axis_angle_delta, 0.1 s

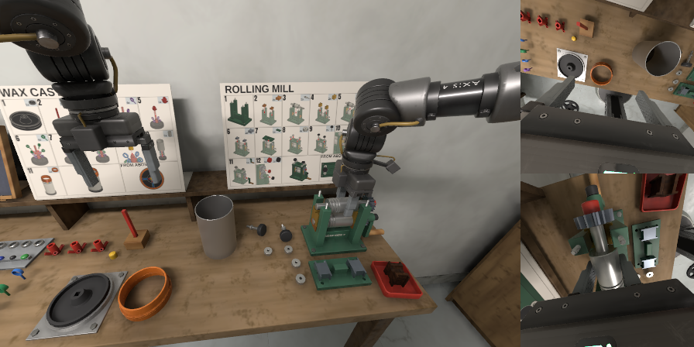R 534 -283 137, 0 0 -100, -100 -1 0, 41. L 487 226 292, 0 0 -100, 0 -100 0, 110. Base. Camera 141 -9 498, 85 -8 -52, -10 -100 0

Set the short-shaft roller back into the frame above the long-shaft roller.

right position: -0.1 0.0 -0.8; rotation: 0.12 -0.77 -0.63 0.1; gripper: 3.1
left position: -0.1 0.0 0.0; rotation: -0.66 -0.72 0.23 0.1
base: 0.0 0.0 0.0
